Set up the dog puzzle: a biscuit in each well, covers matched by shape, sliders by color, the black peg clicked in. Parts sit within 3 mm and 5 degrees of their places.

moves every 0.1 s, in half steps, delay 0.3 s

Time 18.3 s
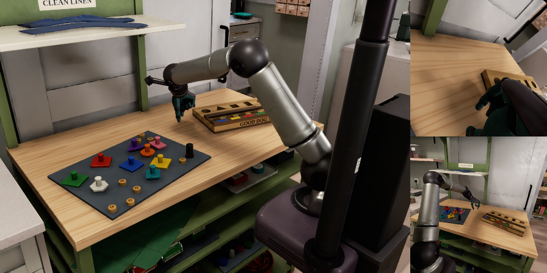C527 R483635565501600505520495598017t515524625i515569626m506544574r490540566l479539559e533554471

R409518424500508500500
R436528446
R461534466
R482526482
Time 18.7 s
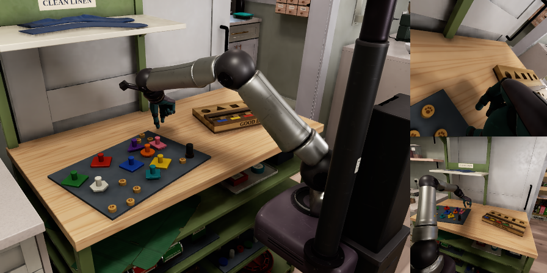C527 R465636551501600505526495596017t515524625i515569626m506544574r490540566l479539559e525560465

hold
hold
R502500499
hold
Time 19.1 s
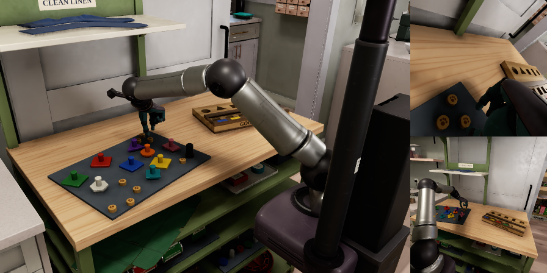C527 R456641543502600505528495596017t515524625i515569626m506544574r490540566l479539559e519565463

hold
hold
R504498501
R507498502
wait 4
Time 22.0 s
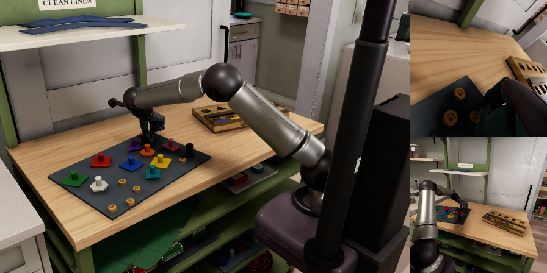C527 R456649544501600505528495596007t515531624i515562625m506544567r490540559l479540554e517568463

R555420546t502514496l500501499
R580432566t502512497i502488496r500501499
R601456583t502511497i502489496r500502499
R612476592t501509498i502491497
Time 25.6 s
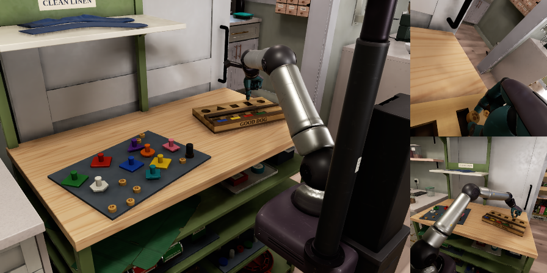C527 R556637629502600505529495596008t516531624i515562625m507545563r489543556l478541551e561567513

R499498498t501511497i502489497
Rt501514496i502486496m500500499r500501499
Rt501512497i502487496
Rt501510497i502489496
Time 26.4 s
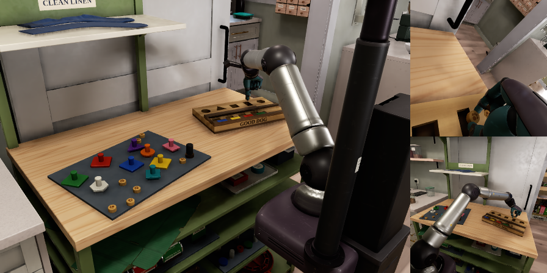C527 R556637629502600505529495596008t516531624i516562625m507545563r490543556l478541551e561567513

R501522498t501506499i501495499
R501514498t500499500i501500500
R499508498t500497500i500502500
Rt500497500i500503500
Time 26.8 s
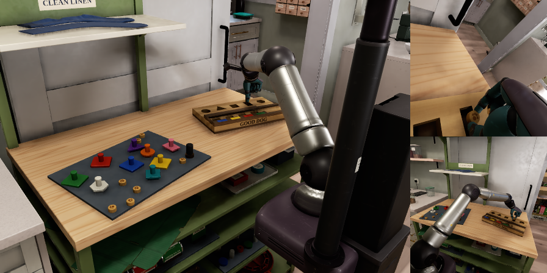C527 R556640629502600505529495596008t516531624i515562625m507545563r490543556l478541551e561568513

Rt500498500
Rm500499502r500499502l500500501
R501498498m500499506r500498503
Rr501497504l501498505
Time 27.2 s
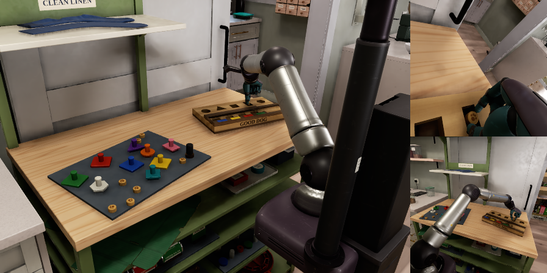C527 R556642629502600505529495596012t515528624i516565625m507545563r490543556l478541551e560568514

Rm499501505r500499505l501499503
R499488496t500497500i500503500m499501504l501499505
R494474493500498500500i499503500m500500502r500500502l501499504
R474462481500496500500m500500502r500500502
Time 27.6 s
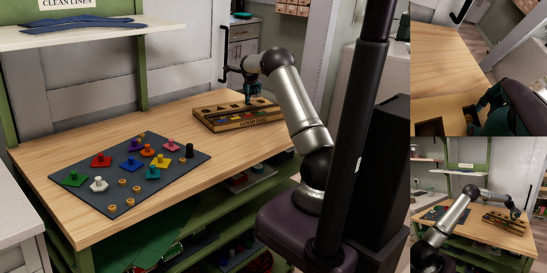C527 R556642629502600505529495596013t515527624i516566626m507544568r490541559l478541553e560568514

R446460459500492500500m500500502r500500502l500500502
R416468439500488500500r500500502l500500501
R394478423500484500500m500500502r500500502
R381488414500482500500
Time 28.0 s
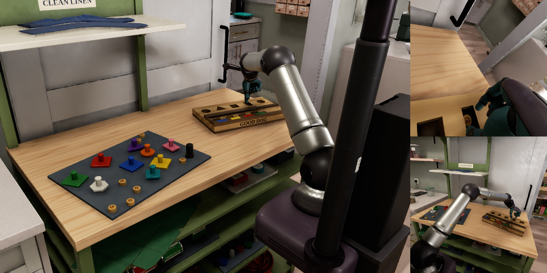C527 R554639627501600505528495596017t515525624i515569626m506544571r490541564l479539559e560567513

R376494409500480500500m500499501
R373498406500480500500
R373498406500478500500
R373500406500478500500
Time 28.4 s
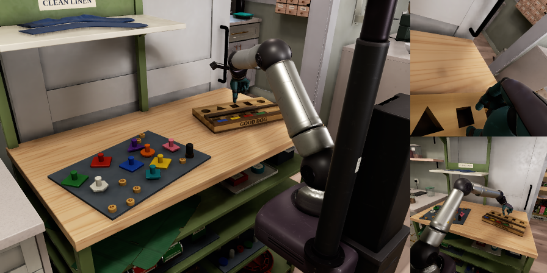C527 R540636618501600505521495598017t515524624i515569626m506544573r490541566l479539559e555561504

R373498408500478500500
R371498408500480500500
R373498408498480501500
R373500408498480501500
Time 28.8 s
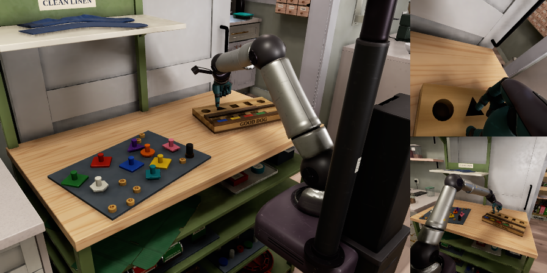C527 R518636602501600505508495600017t515524624i515569626m506543574r490541566l479539559e549556494

R373500408498480501500e472498462
R373498408501480502500
R373498408501480502500
R376498409500480500500
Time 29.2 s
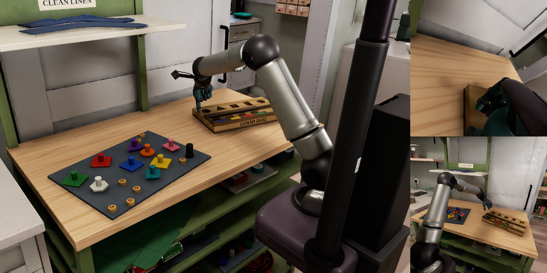C527 R497636588500600505497495600017t515524624i515569626m506543574r490541566l479539559e543554486

R373498408500478500500
R373500408500478500500
R373500408500480500500
R381506412500482500500
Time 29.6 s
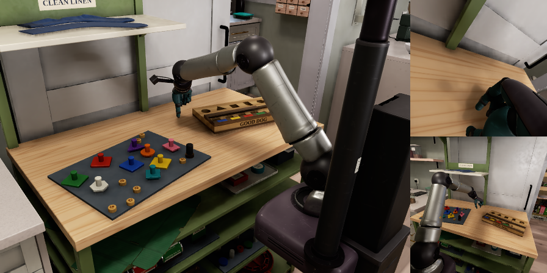C527 R477636574500600505487495599017t515524624i515569626m506543574r490541566l479539559e538554480

R389512420500484500500
R410524435498488501500
R439532455
R467532474
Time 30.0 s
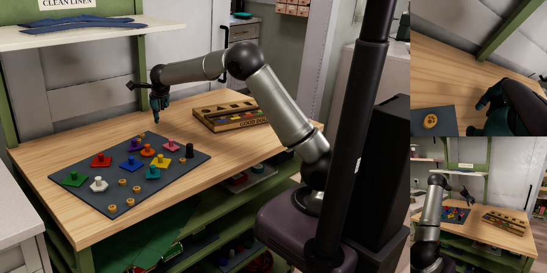C527 R457636560500600505476495597017t515524624i515569626m506543574r490541566l479539559e532557476

R488522487501498502500
hold
R502502499
hold
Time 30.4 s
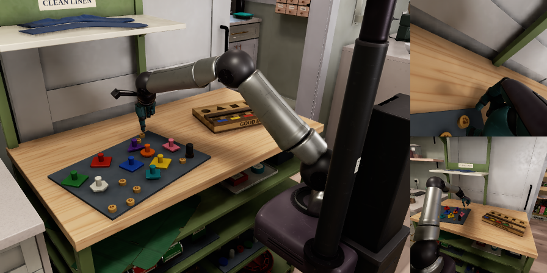C527 R447641553499600504472496596017t515524624i515569626m506543574r490541566l479539559e526562474

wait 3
R504498501
hold
hold
R504510501
R504522501
R506532500
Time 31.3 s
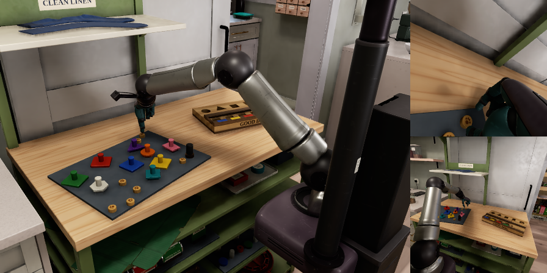C527 R447642552499600505472495596017t515524624i515569626m506543574r490541566l479539559e525562473

R504534501
R504528499
R504520499t500505500i500494500
R504512499
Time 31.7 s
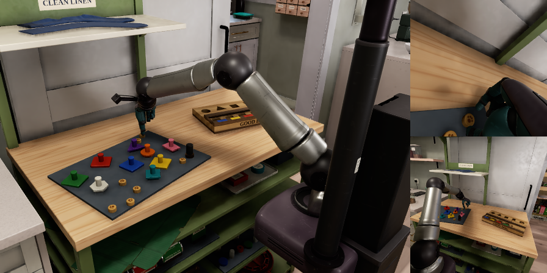C527 R447645553499600505472495596017t515524624i515569626m506543574r490541566l479539559e525563473

R502508499t500505500i501494500
Rt500503499i501495499
Rt501511497i502487496m500500498r500500498l500500498
Rt502519494i503481493m500500497r500500497l501500497
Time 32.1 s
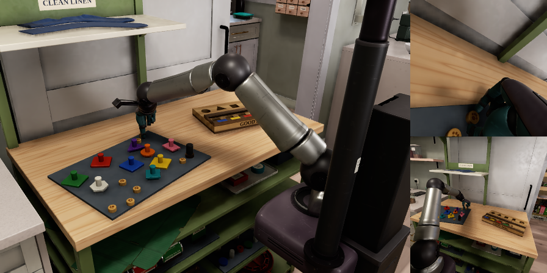C527 R447649553499600505472495596010t515529624i515564626m506543574r490541566l479539559e523564473

Rm500500497r500500497
Rm500500497r500500497l501501497
Rm500500497r500500497
Rt501517495m500500497r500500497l500500498
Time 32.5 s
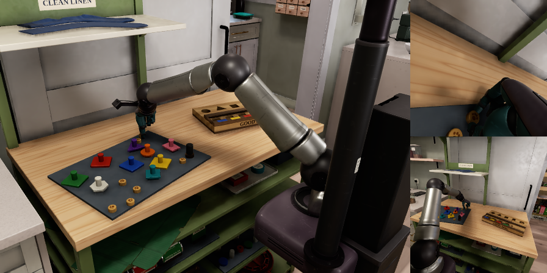C527 R447649553499600505472495596007t515531624i516561625m506543571r490541564l479539557e523564474

Rt501516495i502484494m500500497r500500497l500500498
R504496501t502515496i502485495m500500497l500500498
R504480501t502514496m500500497r500501497l500501498
R507460504i502486496m500500497l500501498
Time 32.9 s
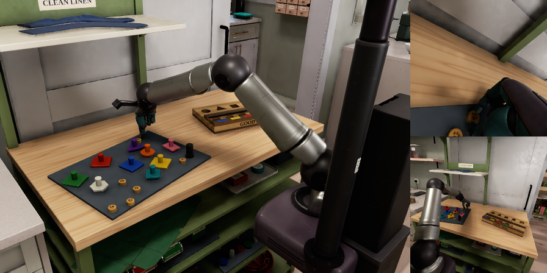C527 R447649553499600505472495596006t515531624i516561625m506544568r490541560l479540554e523564474

R520432513t501513496i502487496m500501498
R539414526t501511497i502489496m500501498r499501499l500501499
R568416547t501509498i501490497m500501499
R595434568t500508498i500492498r500501499
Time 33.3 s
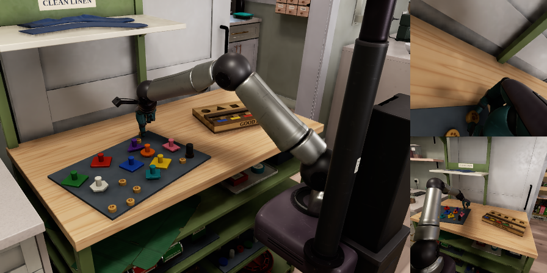C527 R447646553499600505471495596007t516531624i516561625m507544564r490541557l479541552e524564473

R615460581r500501499
R624480589
R629492592t501506498i501493498
R629496593t501505499i501495498m500500501r500500501l500500501
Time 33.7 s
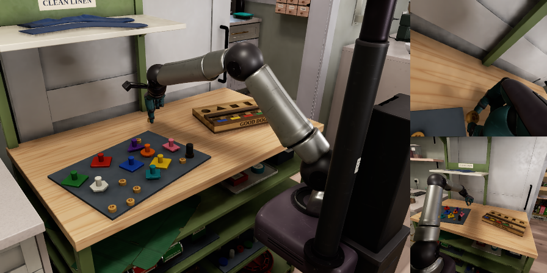C527 R457634560499600505472495596008t516530624i515562625m507545563r490542556l478542551e531558475

R631498593t501504499m500500502r500500502
R631498593t500506498i501494498m500500503l501499502
R631498593t500510497i501490497m500500501
R629496593t501516495i502485495l501500500
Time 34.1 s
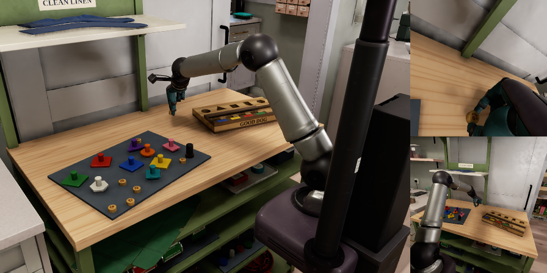C527 R477633575499600505472495596009t516530624i515562625m507545563r490543556l478542551e541553481

R629498593t501518494i503482494m500500499r500500499l500501499
R629498593m500500499r500500498
R629500593m500500499l500500499
R629498593t502516495i503483494r500501499l500500499
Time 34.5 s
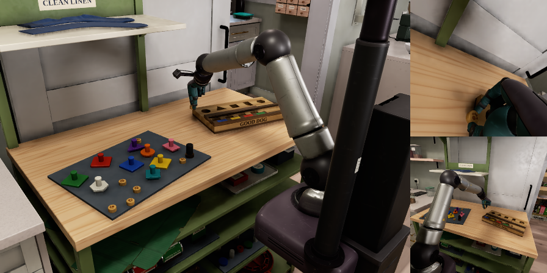C527 R497633589499600505471495596007t516531624i515561625m507545565r490543558l479541553e551552489

R631498593i503485495
R629500592t501514496m500501499
R621504586i502486495e570534561
R608510577t501513496i501487495
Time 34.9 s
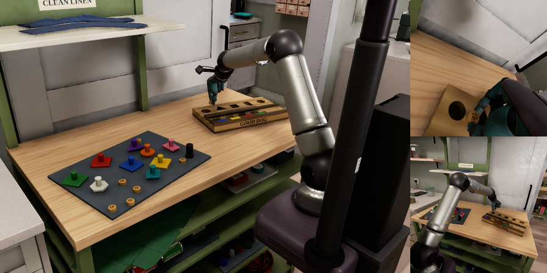C527 R514633602499600505472495596007t516531624i515561625m507545564r490543556l478541551e561553498

R581518557i501487496
R555524538
R528520517t501515496i502486496
R514512506t501514496
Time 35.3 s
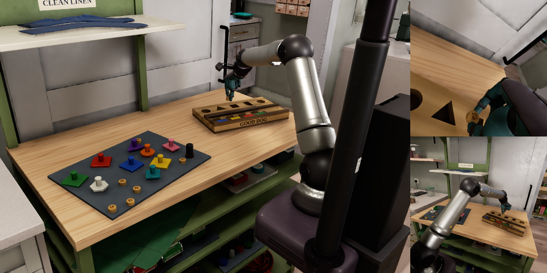C527 R535634617499600505471495596008t516531624i515561625m507546563r490543556l478542551e571558507

Rt501513497i502487496
Rt501510497i502489496
Rt500508498i501491497
Rt500507498i501493498
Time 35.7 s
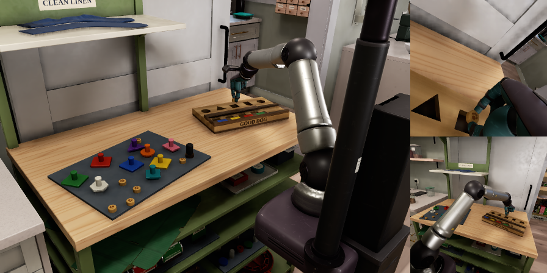C527 R540637621499600505472495596007t516531624i515562625m507546563r490543556l478542551e575561511

Rt500507498
Rt500508498i501492498
R499498496
R497498497
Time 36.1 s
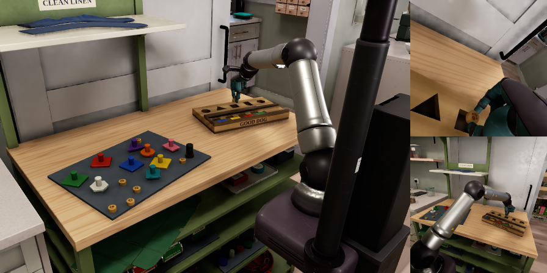C527 R541637621499600505472495596008t516531624i515562625m507546563r490543556l478542551e575561511

hold
hold
Rt500507498i501493498
R501498498
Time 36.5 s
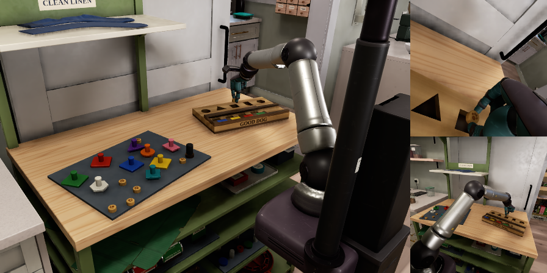C527 R540637621499600505472495596008t515531624i515562625m507546563r490543556l478542551e575561511

Rm500499501
hold
R501504498t501508498i502492497
R501514498i502491497
R501524498t501509497m500501499
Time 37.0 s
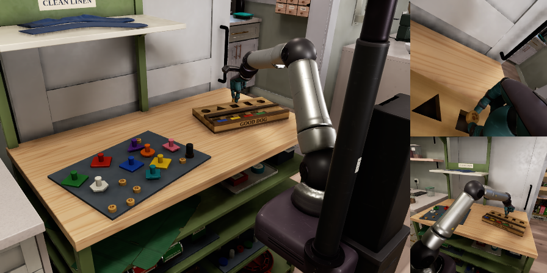C527 R540637621499600505472495596008t515530624i515562625m507545563r490543556l478542551e575561511

R501526498t501514496i501487496
R501522498t501507498i501493498m499500500
R501514498t500499500i501500500m500499501
Rt500497500i501502500
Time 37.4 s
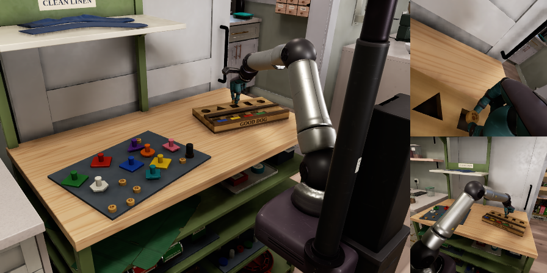C527 R540639621499600505472495596008t516531624i516562625m507545563r490543556l478542551e575561512

Ri500502500
hold
hold
Ri499502500m500499505r500498503l500498504
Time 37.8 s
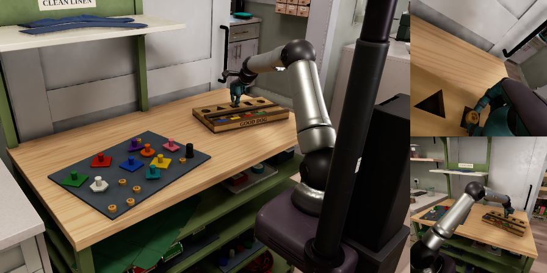C527 R540642621499600505472495596011t515528624i516563625m507544563r490543556l478542551e575562512

Rt500499500m500500506r500499503l500499503
Ri499502500m500499504r500498506l501498506
R499490496t500496501i500503500m500498504r500499503l501499504
R498472494500498500500i500503500m499499504l500500503
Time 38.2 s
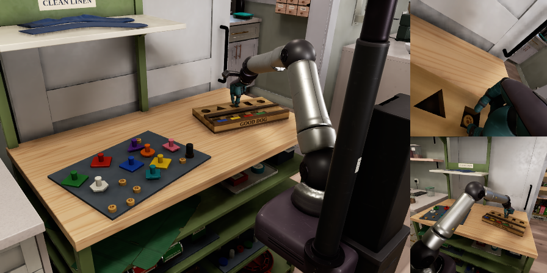C527 R540642621499600505472495596011t515528624i516565625m507544565r490543557l478541552e575562512

R492454479500492500500m499500502r500500502l500500502
R480440454500484500500m500501502
R466442420500474500500m500501502r500500502
R453458391500466500500r500500502l501500501
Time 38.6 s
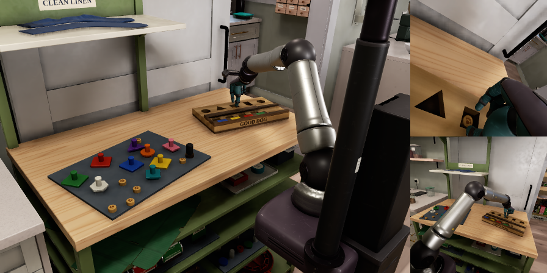C527 R540641621499600505471495596015t515525624i515568625m507542571r490541562l478539557e575562512

R444474373500462500500
R439488362500458500500r500500502
R438494358500458500500r500499501
R437498356500458500500
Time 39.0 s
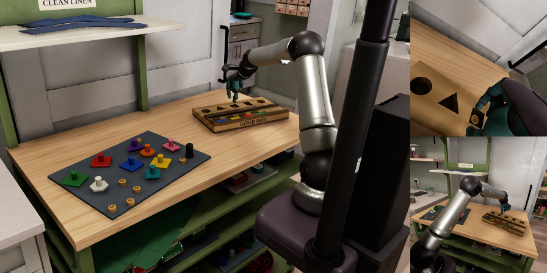C527 R535632609498600505459495591017t515524625i515570625m506543574r490541565l479539559e578555505

R438498358498458501500
R438498358498456501500
R438498358498456501500
R440498357500456500500
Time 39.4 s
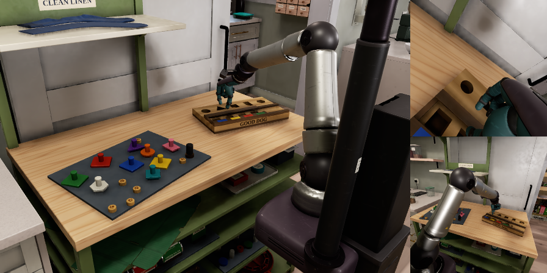C527 R526631590497600505442495581018t515524625i515570625m506543574r490540566l479539560e583547494

R440500357500458500500
R438500358500458500500
R438500358498458501500
R438498358498456501500
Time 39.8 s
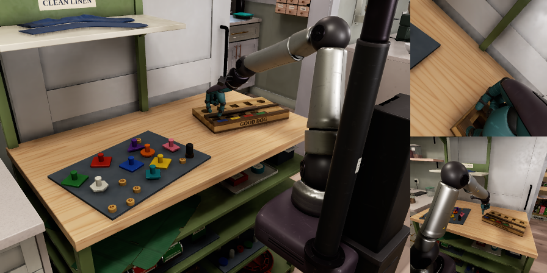C527 R516631568496600504424495565018t515524625i515570625m506543574r490540566l479539560e587542486

R440498357498456501500
R440498357498456501500
R440500357500458500500e503494482
R438506358500458500500e500496492
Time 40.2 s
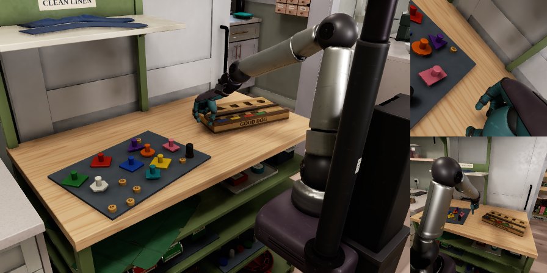C527 R505631543496600503410495544018t515524625i515570625m506543574r490540566l479539560e588539479

R443518369500462500500e495500504
R449534384498466501500
R463546411498476501500
R477552444498484501500
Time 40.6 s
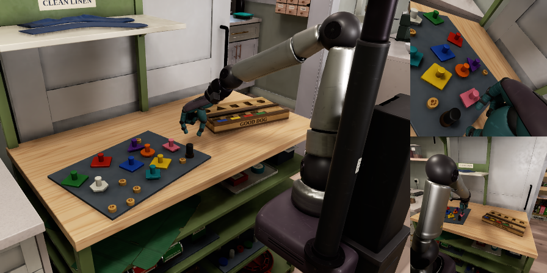C527 R495632521496600502403495522018t515524625i515570625m506543574r490540566l479539560e589538475

R489544470
R497528488
hold
hold
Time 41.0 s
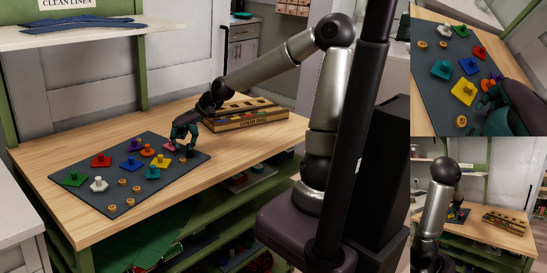C527 R489638508496600501401496509018t515524625i515570625m506543574r490540566l479539560e587539478

hold
hold
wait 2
R504498501
hold
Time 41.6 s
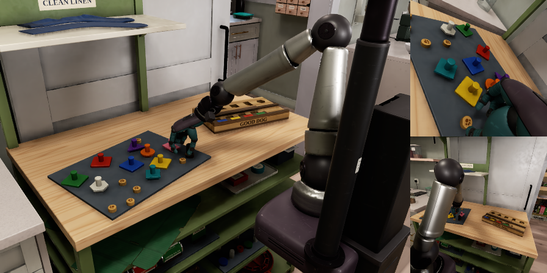C527 R488641507495600500400495508018t515524625i515570625m506543574r490540566l479539560e586540481

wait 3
R502512499
R502524501
R502534501
R502536501
